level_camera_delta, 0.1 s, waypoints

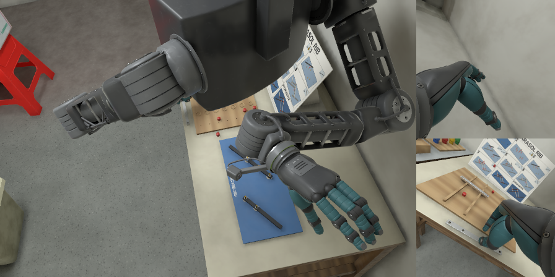R -214 994 884, 0 100 0, 98 0 20, 7, tips 15 31 124, 16 62 125, 6 43 75, -10 40 66. L 148 543 176, 47 55 -69, -31 84 45, 96, tips 15 12 123, 21 -106 124, 4 -106 125, -13 -107 122. Base. Camera 1048, -9 82 57, 99 11 0

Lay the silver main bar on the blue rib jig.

R500499500500500500501t500500500i500501500m500500500r500500500 L500499500500499501500 B500500500
